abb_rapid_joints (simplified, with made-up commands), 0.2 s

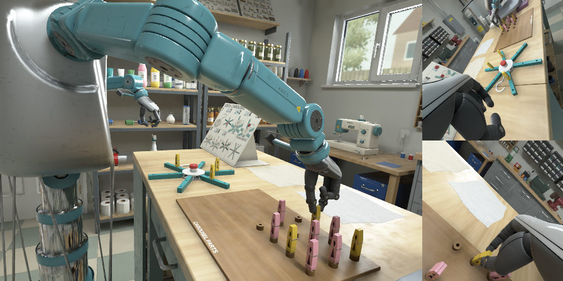R joints 43 81 -65 77 78 -31 17, 441 -596 73, -3 1 -100, 97 -25 -3, 2, tips 15 33 125, 16 57 126, 6 44 74. L joints 52 60 -61 126 70 -58 0, 377 164 153, 0 0 -100, -50 87 0, 6, tips 17 -31 107, 18 -62 108, 6 -44 74. Torso joints 434. Base. Camera -95 -855 316, 62 76 -19, 78 -62 5
T_ROB_R: MoveAbsJ [43.2,81.1,-64.6,77.2,78.0,-31.1,16.5], v10, fine, tool0;
T_ROB_R: g_MoveTo 2.4;
T_ROB_R: Set_thumb [15.1,33.0,124.6];
T_ROB_R: Set_index [15.9,56.9,125.9];
T_ROB_R: Set_middle [6.4,43.9,73.9];
T_ROB_L: MoveAbsJ [51.9,60.0,-60.8,126.2,70.3,-58.5,0.1], v10, fine, tool0;
T_ROB_L: g_MoveTo 6.4;
T_ROB_L: Set_thumb [17.1,-31.5,106.7];
T_ROB_L: Set_index [18.0,-62.3,107.7];
T_ROB_L: Set_middle [6.4,-43.5,73.7];
Set_torso [434.3];
Set_base [0.0,0.0,0.0];

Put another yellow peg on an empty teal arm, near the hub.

T_ROB_R: MoveAbsJ [44.3,83.0,-63.6,79.6,77.6,-33.5,17.7], v100, fine, tool0;
T_ROB_R: g_MoveTo 0.0;
T_ROB_R: Set_thumb [17.1,49.2,119.0];
T_ROB_R: Set_index [18.9,41.8,119.8];
T_ROB_R: Set_middle [6.4,43.9,71.4];
T_ROB_L: MoveAbsJ [51.9,60.1,-60.8,126.2,70.4,-58.4,0.1], v10, fine, tool0;
T_ROB_L: g_MoveTo 6.9;
T_ROB_L: Set_thumb [17.1,-31.4,106.7];
T_ROB_L: Set_index [18.0,-62.2,107.7];
T_ROB_L: Set_middle [6.4,-43.6,73.9];
Set_base [-0.1,-0.2,0.0];
